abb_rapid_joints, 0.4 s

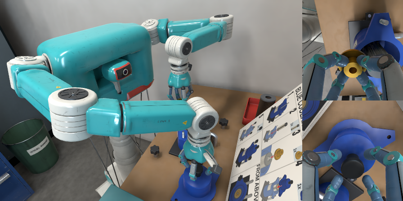R joints 89 20 -88 64 95 -75 -136, 522 -35 100, 0 0 -100, -96 -30 0, 48, tips 0 -31 123, 31 0 123, 0 31 123, -31 0 123. L joints 84 47 -69 125 -88 90 153, 338 119 198, 0 0 -100, 53 85 0, 19, tips 0 17 122, 17 0 120, 0 -15 122, -16 0 120. Torso joints 425. Base. Camera 713 -342 596, -64 54 -54, 69 71 -12
T_ROB_R: MoveAbsJ [89.3,19.9,-88.3,64.2,95.5,-75.4,-136.3], vmax, fine, tool0;
T_ROB_R: g_MoveTo 48.2;
T_ROB_R: Set_thumb [0.0,-30.7,123.3];
T_ROB_R: Set_index [31.1,0.0,123.4];
T_ROB_R: Set_middle [0.0,30.9,123.1];
T_ROB_R: Set_ring [-31.1,0.0,123.4];
T_ROB_L: MoveAbsJ [83.7,47.0,-69.5,124.8,-87.6,90.2,152.7], vmax, fine, tool0;
T_ROB_L: g_MoveTo 19.3;
T_ROB_L: Set_thumb [0.0,17.4,122.1];
T_ROB_L: Set_index [17.1,0.0,119.9];
T_ROB_L: Set_middle [0.0,-15.3,121.9];
T_ROB_L: Set_ring [-16.1,0.0,119.6];
Set_torso [425.4];
Set_base [0.0,0.0,0.0];

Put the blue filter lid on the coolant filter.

T_ROB_R: Set_thumb [0.0,-30.9,123.8];
T_ROB_R: Set_index [30.9,0.0,123.4];
T_ROB_R: Set_middle [0.0,30.8,123.6];
T_ROB_R: Set_ring [-31.0,0.0,123.4];
T_ROB_L: MoveAbsJ [87.8,43.9,-68.0,110.4,-84.2,93.4,146.5], vmax, fine, tool0;
T_ROB_L: g_MoveTo 4.3;
T_ROB_L: Set_thumb [0.0,-4.5,108.0];
T_ROB_L: Set_index [-5.6,0.0,105.0];
T_ROB_L: Set_middle [0.0,14.8,100.8];
T_ROB_L: Set_ring [6.6,0.0,104.8];
Set_base [-0.1,0.0,0.0];
